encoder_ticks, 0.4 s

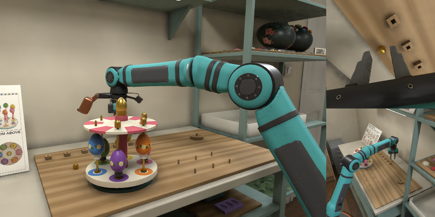R joints -39 28 66 0 86 -50, 740 544 68, 0 0 -100, -100 2 0, 33. Base. Camera -261 583 318, 96 -22 -16, -22 -98 1
1607,2363,2796,2047,3032,1475,33,0,0,2048

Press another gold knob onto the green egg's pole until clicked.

1599,2372,2831,2045,2985,1483,30,0,0,2048
